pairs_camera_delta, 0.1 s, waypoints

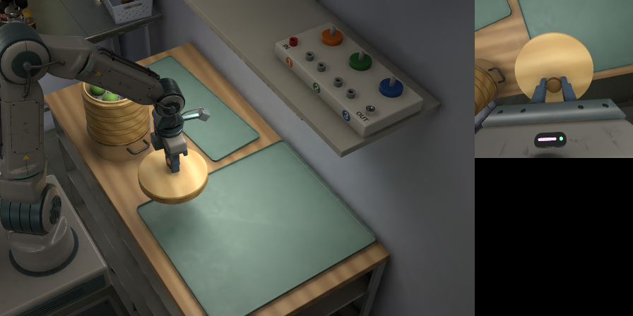R -164 12 1663, -1 67 74, 42 68 -61, 29. Base. Camera 1442, 2 -68 -74

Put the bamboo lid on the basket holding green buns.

position x=-18 y=-23 z=-1 rotation rx=+0.2 ry=+0.2 rz=+0.0 grip=-28 | base forward=+0 left=+0 turn_left=-0.1
